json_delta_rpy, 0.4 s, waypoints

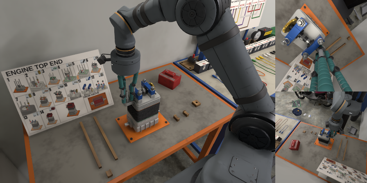R 515 6 202, 0 1 -100, -100 1 0, 25. Base. Camera 36 242 684, 65 -39 -65, -50 -87 2

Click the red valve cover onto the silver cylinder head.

{"arm": {"position": {"x": 0.4, "y": -1.7, "z": 66.1}}, "base": {"forward": 0.0, "left": -0.1, "turn_left": 0.0}}
